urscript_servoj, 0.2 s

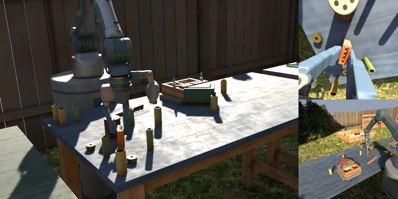R joints 26 51 78 0 51 15, 622 -295 820, 0 -1 -100, 66 75 0, 20. Torso joints 126. Base. Camera 1367 -916 1191, -68 68 -28, 71 70 -5
servoj([0.4604, 0.8914, 1.3616, -0.0061, 0.8814, 0.2696])
rq_move(199)
set_torso([0.126])
set_base([0.000, 0.000, 0.0000])

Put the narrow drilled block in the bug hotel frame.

servoj([0.4602, 0.8676, 1.3633, -0.0061, 0.9033, 0.2699])
rq_move(255)
